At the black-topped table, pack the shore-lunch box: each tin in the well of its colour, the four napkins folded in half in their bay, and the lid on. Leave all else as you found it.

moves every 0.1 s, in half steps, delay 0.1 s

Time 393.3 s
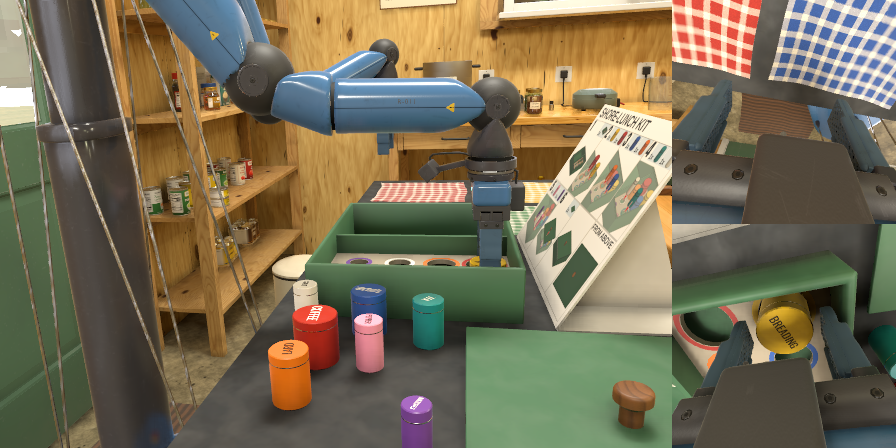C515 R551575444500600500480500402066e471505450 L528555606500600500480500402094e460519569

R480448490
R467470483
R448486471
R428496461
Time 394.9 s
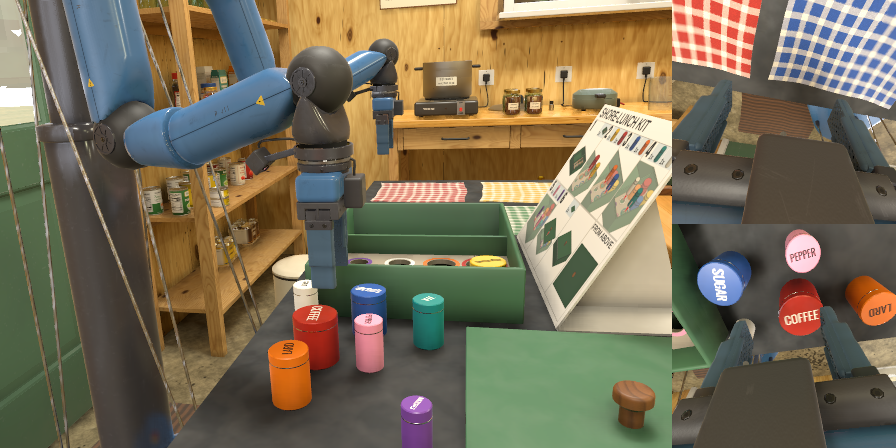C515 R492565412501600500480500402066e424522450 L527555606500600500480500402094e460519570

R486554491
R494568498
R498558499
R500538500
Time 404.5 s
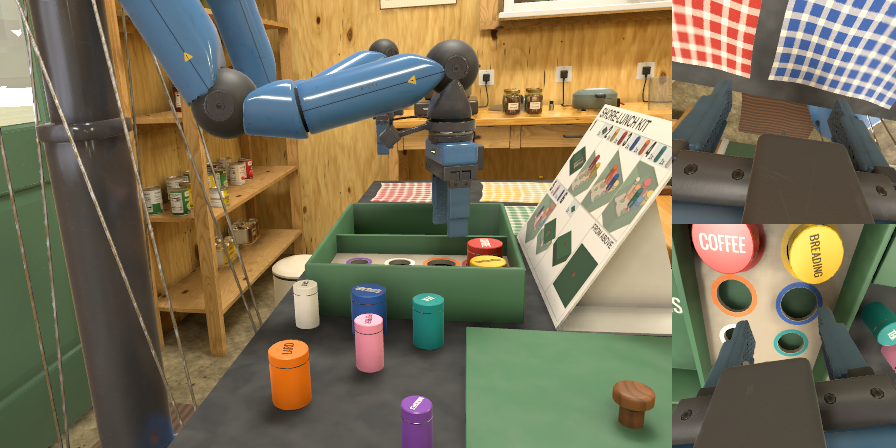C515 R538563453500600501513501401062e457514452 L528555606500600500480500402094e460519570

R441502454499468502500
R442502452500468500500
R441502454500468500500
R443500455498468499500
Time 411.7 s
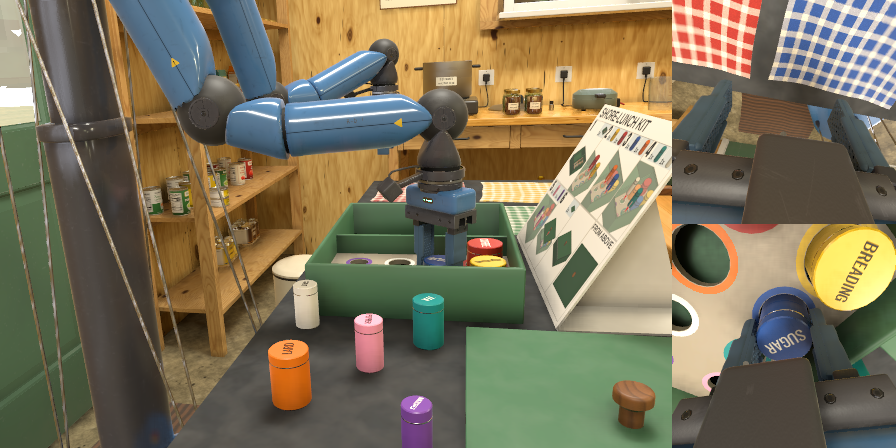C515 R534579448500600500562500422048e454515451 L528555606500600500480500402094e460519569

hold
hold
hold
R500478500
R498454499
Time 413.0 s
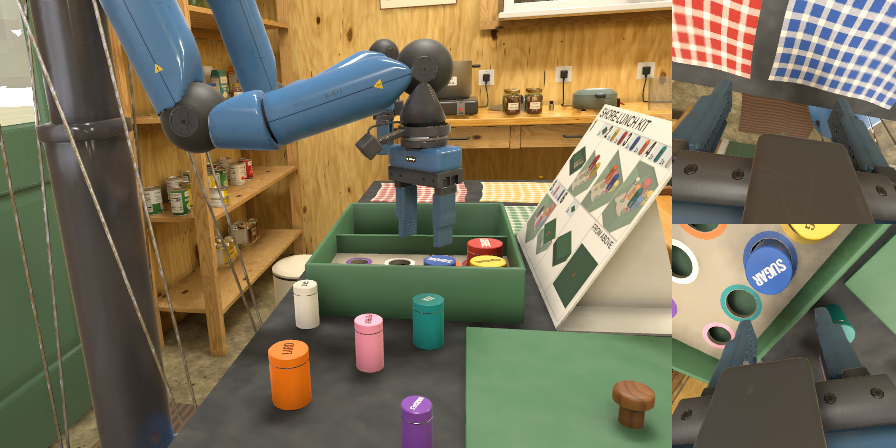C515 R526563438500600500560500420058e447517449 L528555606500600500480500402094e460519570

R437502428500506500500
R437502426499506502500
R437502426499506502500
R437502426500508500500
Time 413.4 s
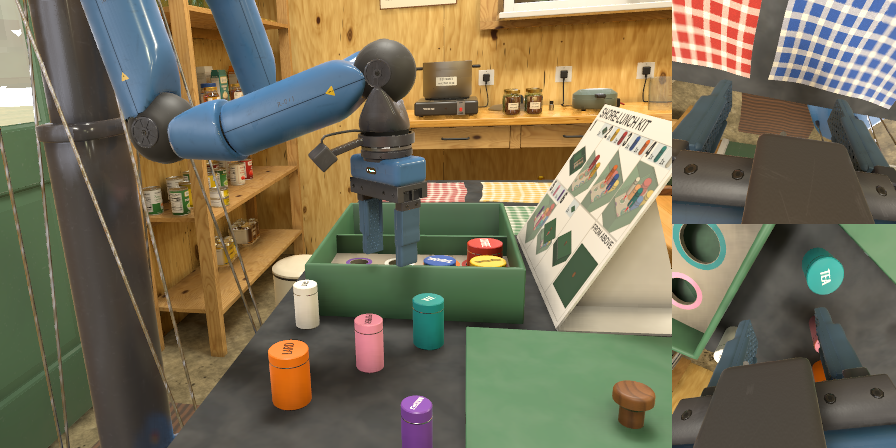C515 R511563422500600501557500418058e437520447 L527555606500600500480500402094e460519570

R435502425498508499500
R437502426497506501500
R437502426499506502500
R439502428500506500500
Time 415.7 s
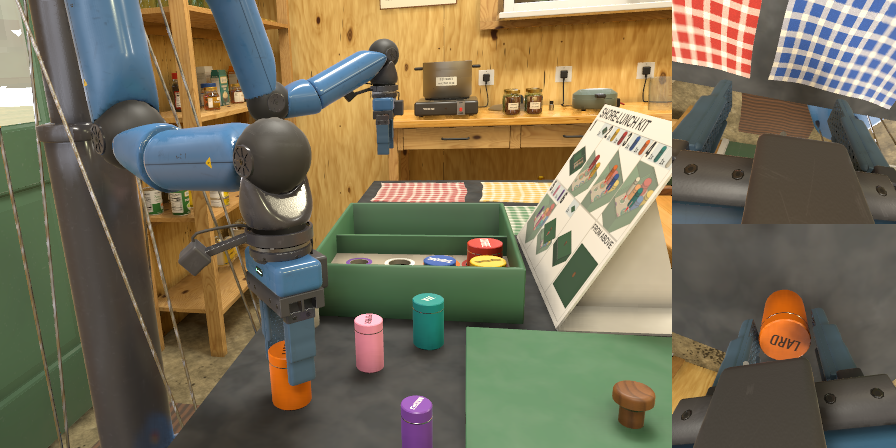C515 R482581388500600500548500412052e426521445 L528555606500600500480500402094e460519569

R500498500500500500494
hold
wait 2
R500500500500500500494
hold
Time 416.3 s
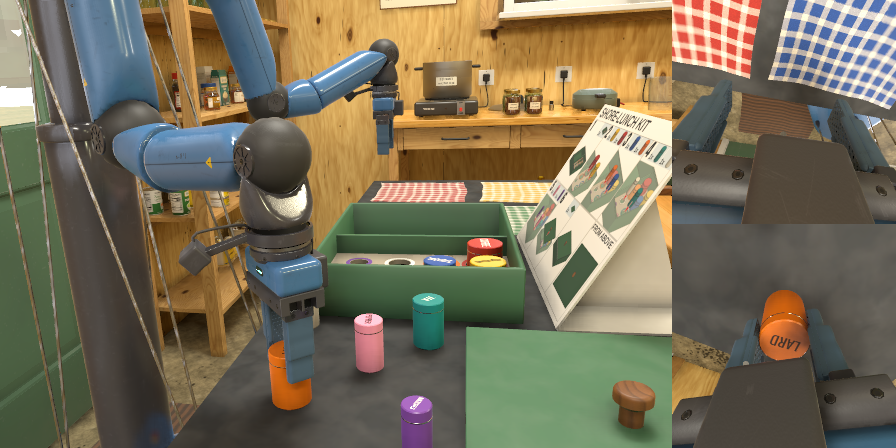C515 R482581388500600500548500412043e427521445 L528555606500600500480500402094e460519569

hold
R500478500
R500452500
R499426502
R499410502
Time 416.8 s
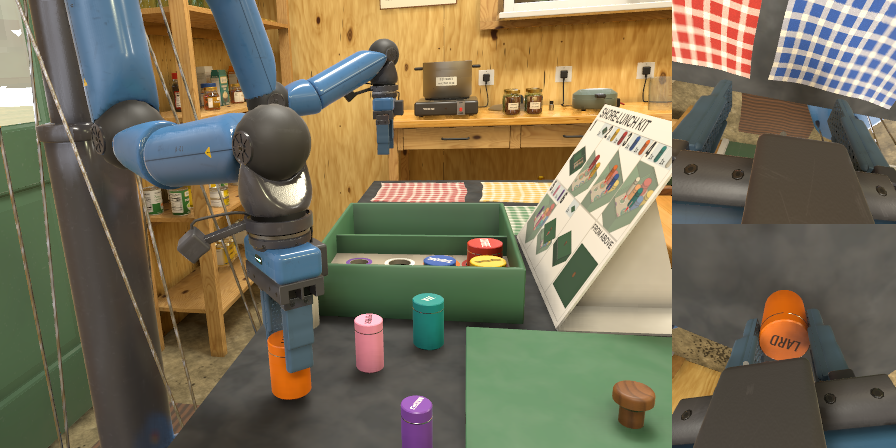C515 R482576388500600500548500412043e427521445 L528555606500600500480500402094e460519569

R503422505
R507442511
R518464524
R528482538
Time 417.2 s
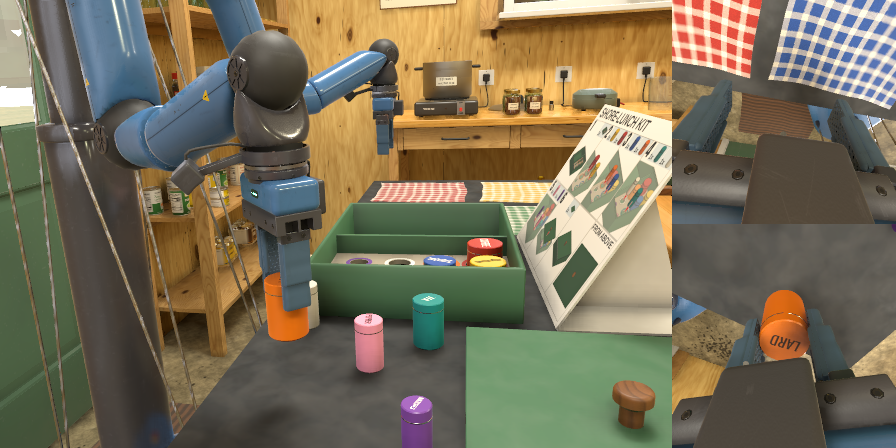C515 R483560389500600500548500412043e428521444 L528555606500600500480500402094e460519569

R540494559
R550498574
R554500582
R556502583
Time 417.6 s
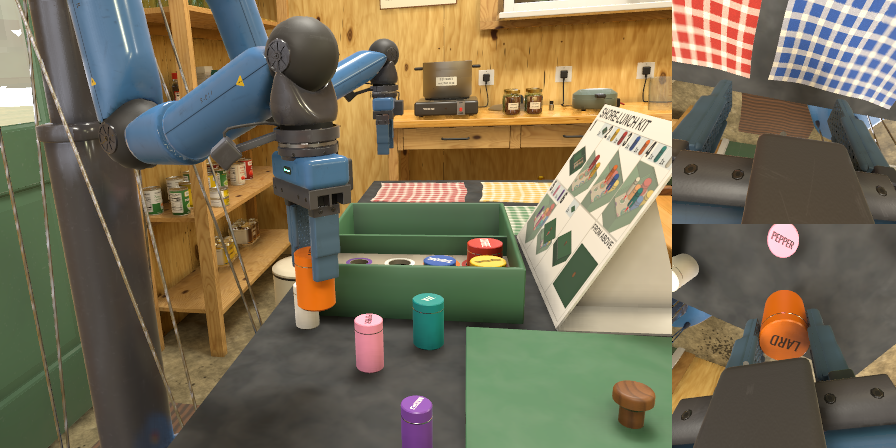C515 R492558401500600500548500412043e429521446 L528555606500600500480500402094e460519569

R556502583
R556500583
R556500581
R558500581
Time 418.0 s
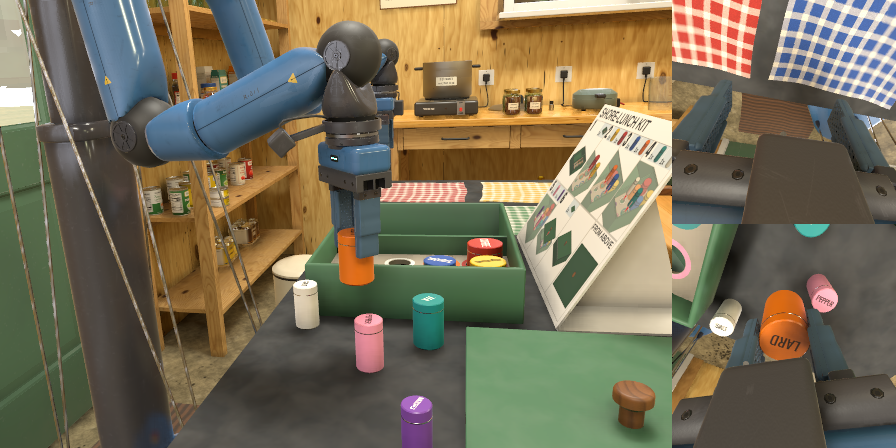C515 R502558417500600500548500412043e432521448 L528555606500600500480500402094e460519569

R558500583
R556500583500500500500
R556500583
R558500583
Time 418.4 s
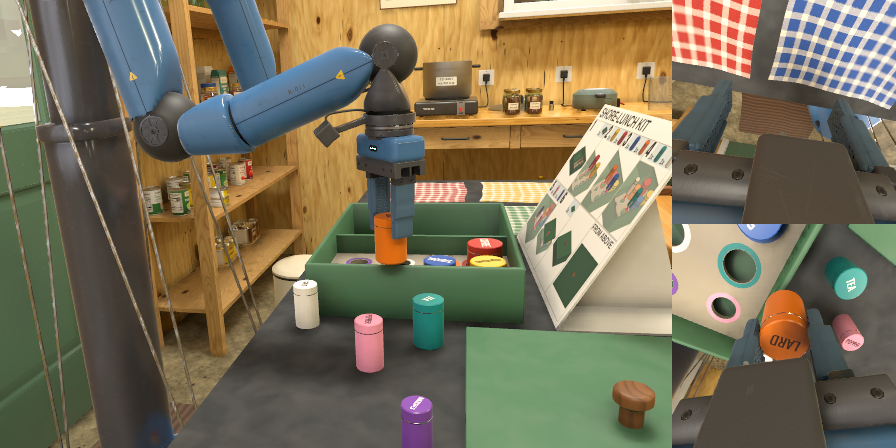C515 R516558438500600500548500412043e440520450 L528555606500600500480500402094e460519569

R556500581
R556500581
R555500580
R550500574
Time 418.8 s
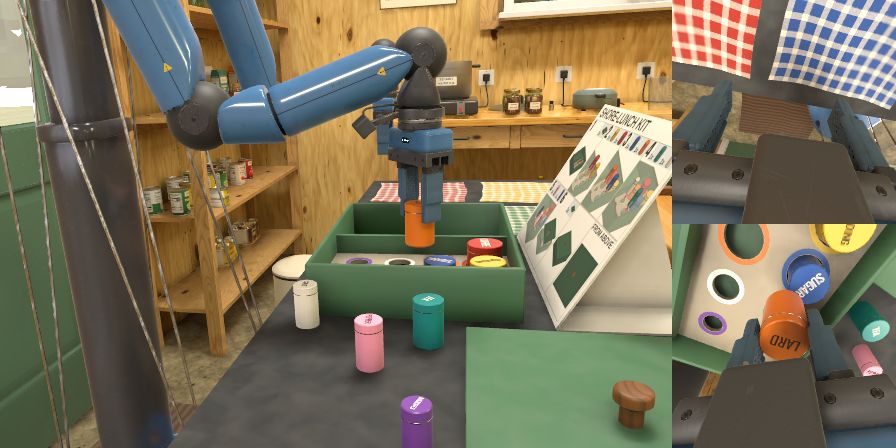C515 R529558456499600500548500412043e451516454 L528555606500600500480500402094e460519569

R539508556
R525520535
R512538516
R505552506
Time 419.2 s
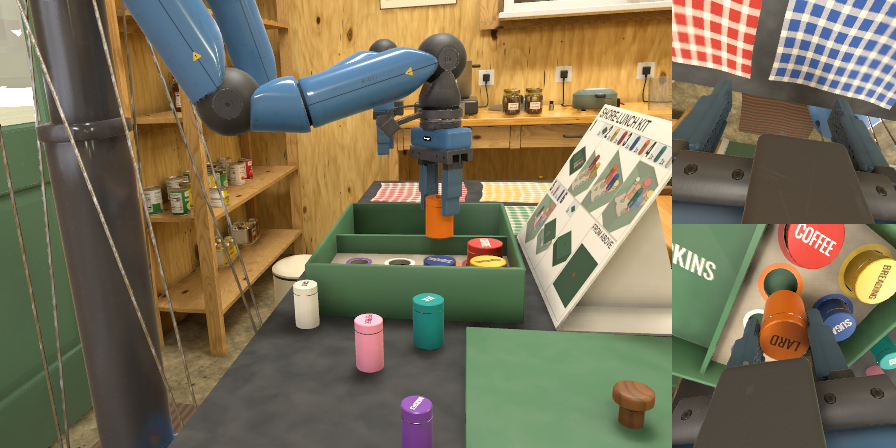C515 R538561469499600500548500412043e459512458 L528555606500600500480500402094e460519569

R500548500
R498534499
R500518500
hold
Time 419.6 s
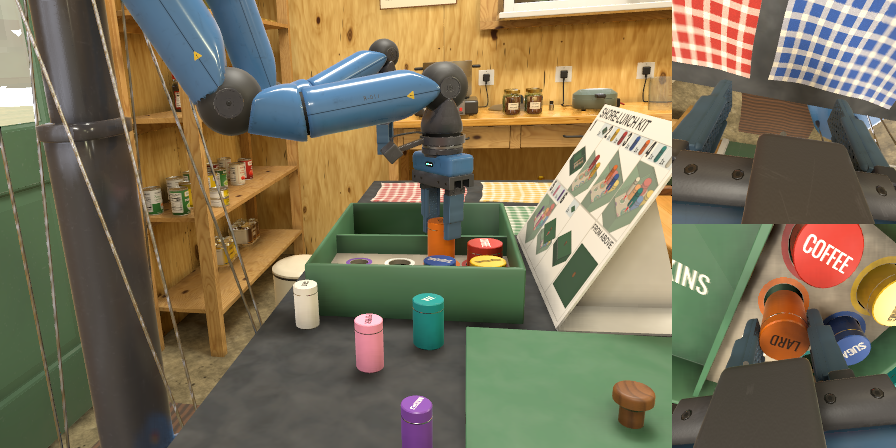C515 R538571470500600500548500412043e459512459 L528555606500600500480500402094e460519569

hold
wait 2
R500500500
R500504500
R500506500
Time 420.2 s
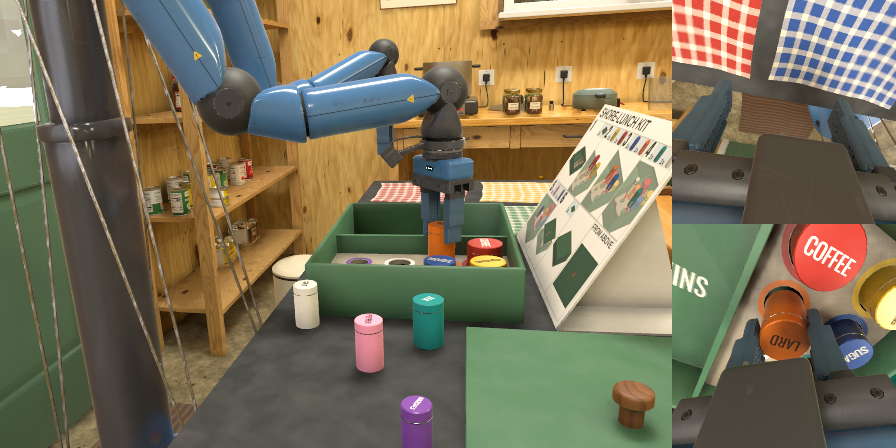C515 R539572470500600500548500412043e459512459 L528555606500600500480500402094e460519570

R500510500
R500514500
R498518499
R498520499
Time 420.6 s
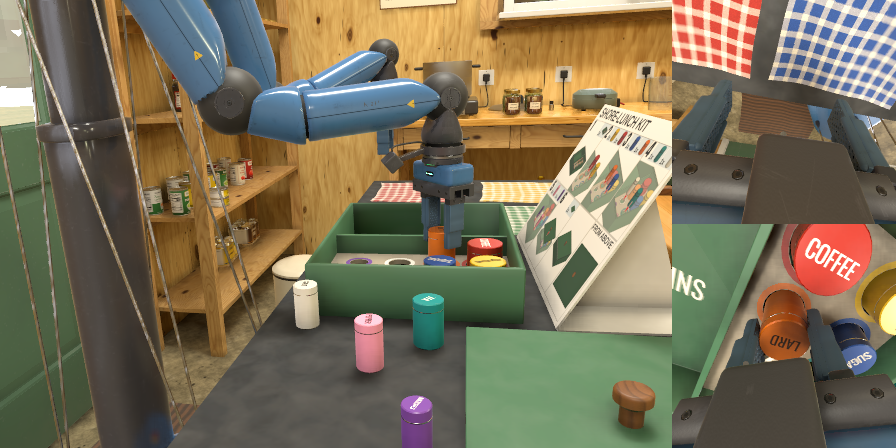C515 R539574470500600500548500412043e460512459 L528555606500600500480500402094e460519570

R500520500
R500516500
hold
hold
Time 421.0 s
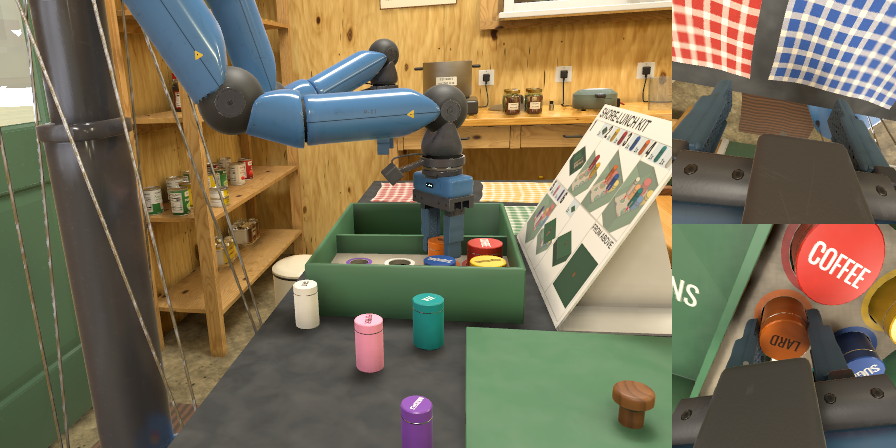C515 R539579470500600500548500412043e460512459 L528555606500600500480500402094e460519569

hold
R500500500500500500510
hold
hold
hold
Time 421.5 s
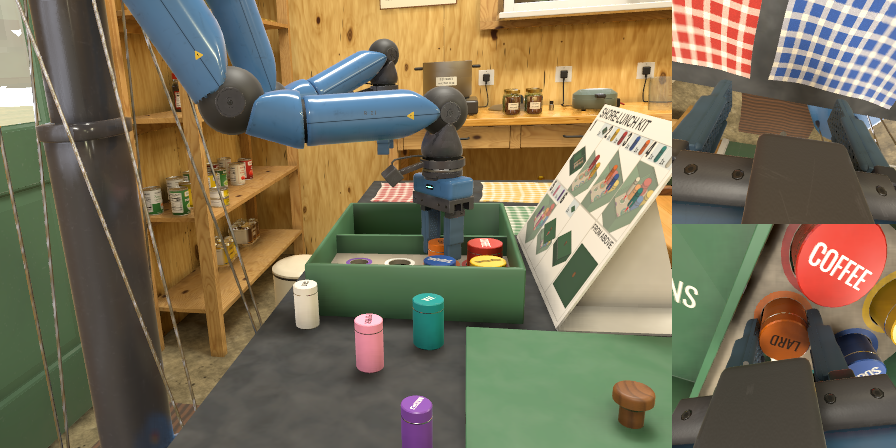C515 R539579470500600500548500412043e460512459 L528555606500600500480500402094e460519569

hold
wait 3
R498480499
R498458499
R499440497
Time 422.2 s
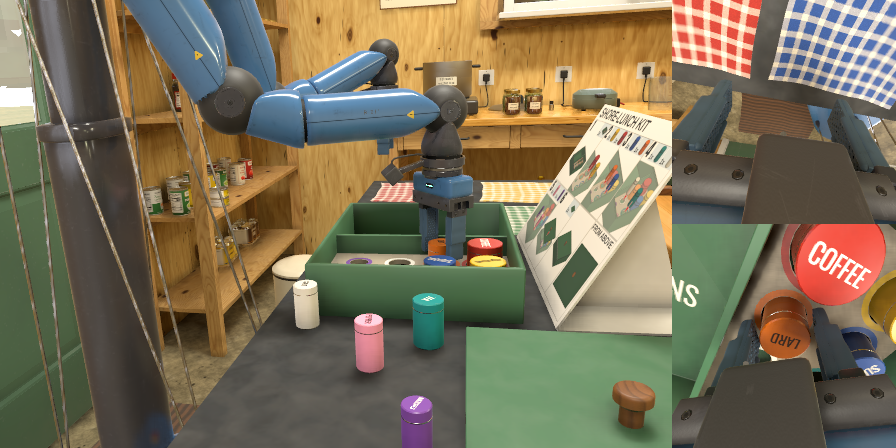C515 R538577470500600500548500412053e460512459 L528555606500600500480500402094e460519569

R498436493
R495450484
R493468470
R486484450500496500500
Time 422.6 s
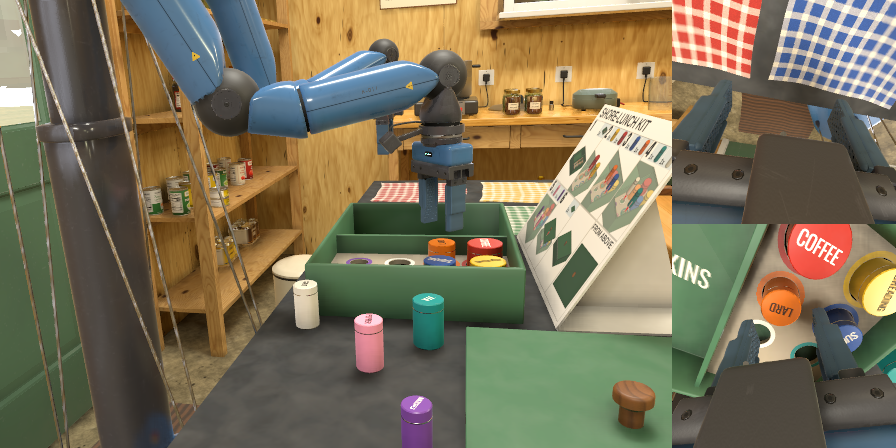C515 R538565468500600500548500412053e459513458 L528555606500600500480500402094e460519570

R482496431500492500500
R478500418500490500500
R476502411500490500500
R474502410500492500500
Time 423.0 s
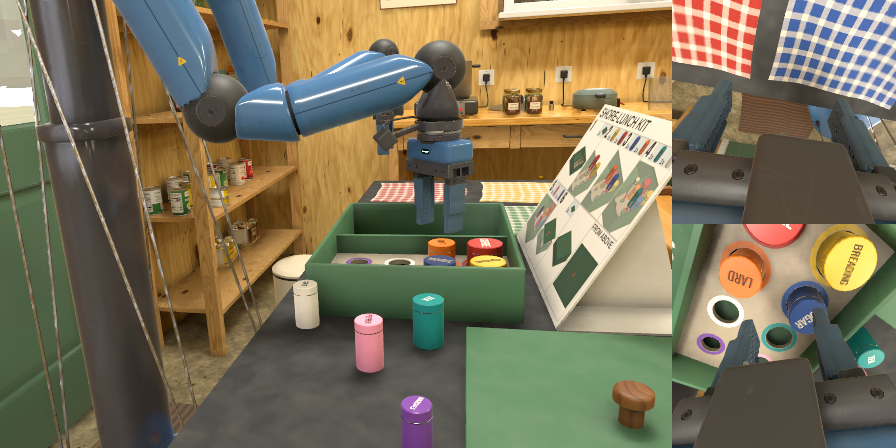C515 R534563454500600500552500415053e455515453 L528555606500600500480500402094e460519570

R476502409498492499500
R476502409497492501500
R476502411499492502500
R480506423500492500500
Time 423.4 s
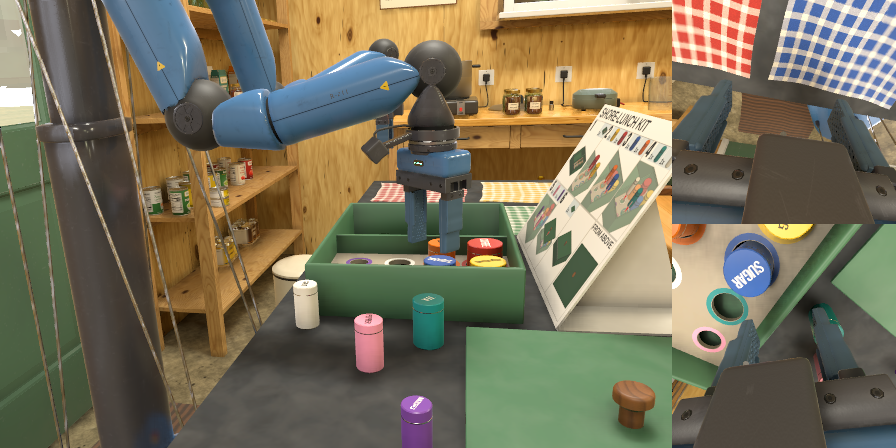C515 R529564433500600500558500418053e451516447 L528555606500600500480500402094e460519570

R484512438498492499500
R487522456
R491534474
R497552489500500500500
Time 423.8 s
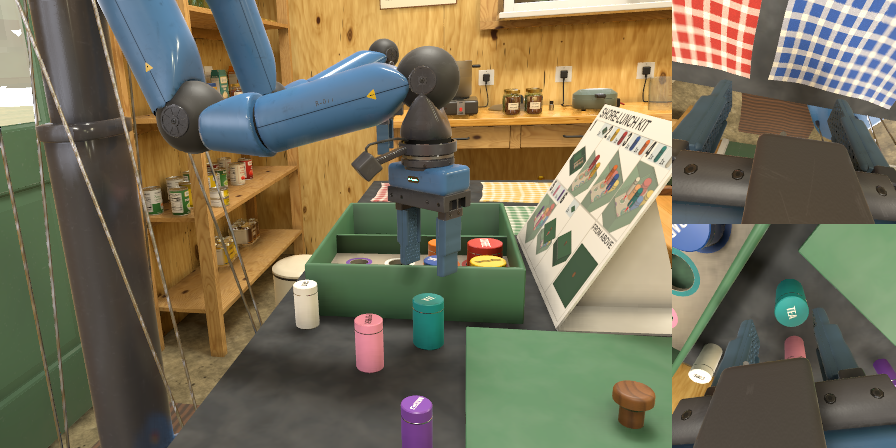C515 R525567419500600500562500422053e449516443 L528555606500600500480500402094e460519570

R499566496
R501556498
R500536500
R499516502
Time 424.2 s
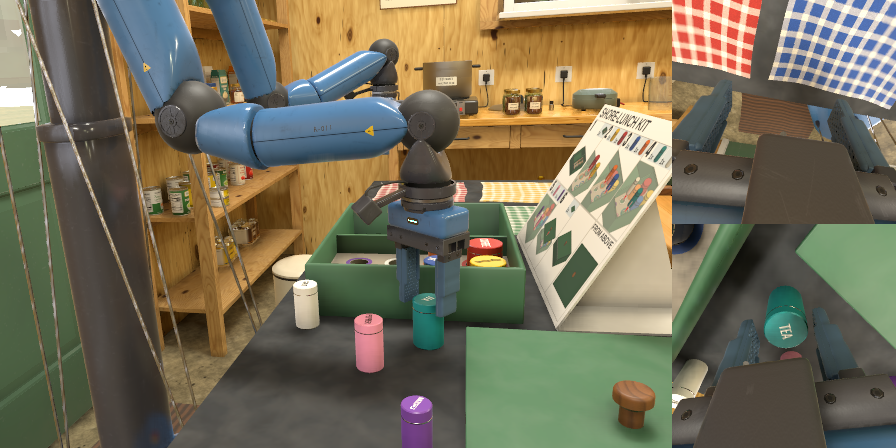C515 R525579417500600500562500422053e449516443 L528555606500600500480500402094e460519570

R497504501
hold
hold
R500500500500500500494
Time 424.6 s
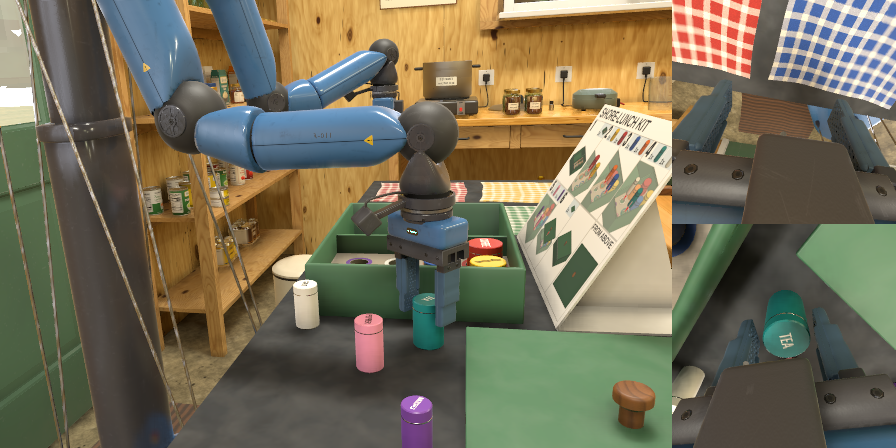C515 R524581417500600500562500422053e449516443 L528555606500600500480500402094e460519569

hold
hold
hold
R500498500500500500494
hold
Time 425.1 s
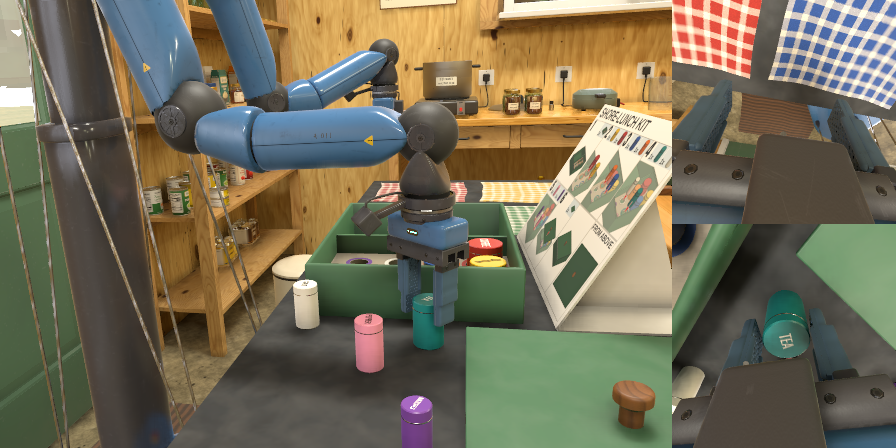C515 R524581417500600500562500422047e449516443 L528555606500600500480500402094e460519569

R500500500500500500494
hold
hold
hold
R500480500500500500494
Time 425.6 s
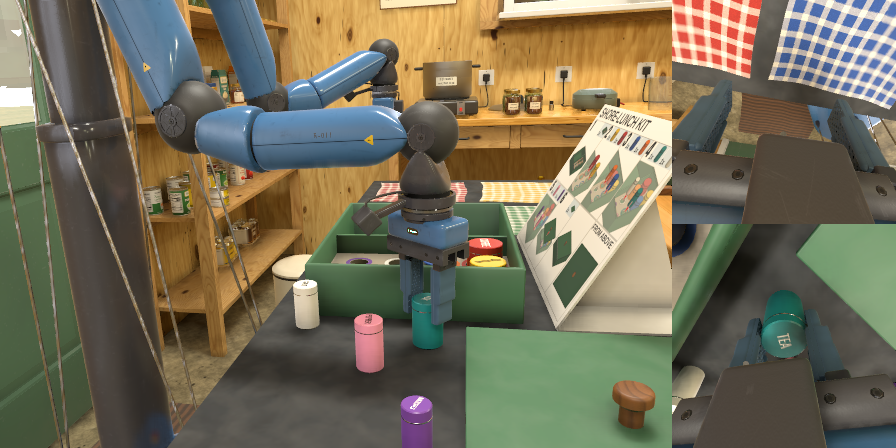C515 R524581417500600500562500422039e449516443 L528555606500600500480500402094e460519569

R500458500
R500436500
R499420502
R499422504
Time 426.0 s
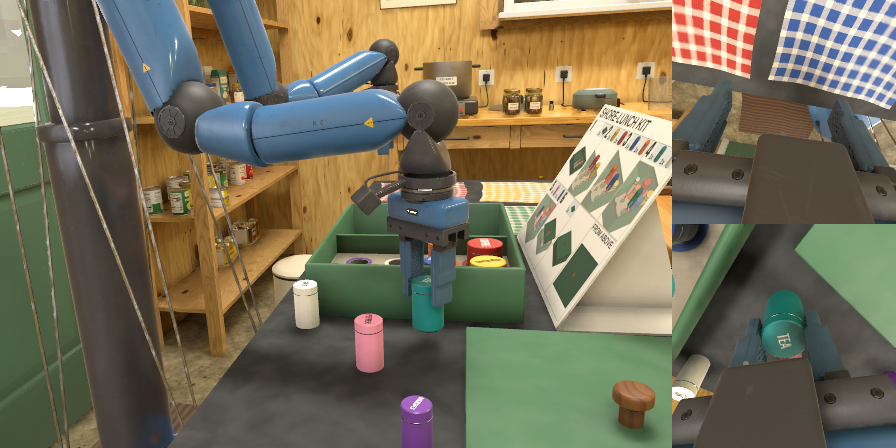C515 R525573417500600500562500422039e449517443 L528555606500600500480500402094e460519569

R498438508
R497460518
R495478530
R488492551
